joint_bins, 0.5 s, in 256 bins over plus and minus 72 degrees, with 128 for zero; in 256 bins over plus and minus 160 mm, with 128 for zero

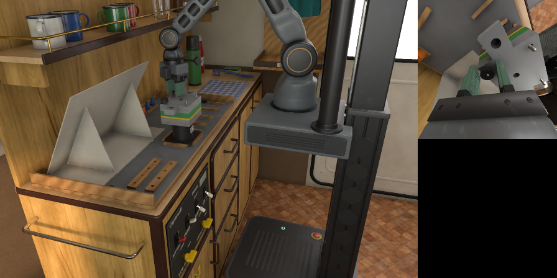R joints -12 23 112 1 45 124, 467 90 973, -1 1 -100, -93 38 1, 34. Torso joints 537. Base. Camera -80 1121 1341, 34 -83 -44, -93 -37 -2

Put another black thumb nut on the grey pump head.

128 125 127 128 132 127 94 128 128 128 128
